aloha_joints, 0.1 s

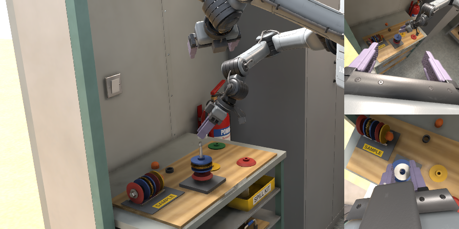R joints 56 69 -73 122 -55 -50 134, 502 -334 219, 62 -12 -77, -19 -98 0, 34. L joints 110 46 -80 85 -64 51 -110, 537 119 613, -3 -84 -54, -100 -2 9, 94. Torso joints 758. Base. Camera 773 1343 835, -9 -95 -30, -99 12 -7
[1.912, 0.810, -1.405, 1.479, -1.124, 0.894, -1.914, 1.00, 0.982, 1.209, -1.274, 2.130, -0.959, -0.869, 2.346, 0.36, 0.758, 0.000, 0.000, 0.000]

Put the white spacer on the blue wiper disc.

[1.911, 0.811, -1.404, 1.479, -1.123, 0.894, -1.914, 1.00, 0.983, 1.174, -1.273, 2.092, -0.934, -0.856, 2.289, 0.00, 0.758, 0.000, 0.000, 0.000]
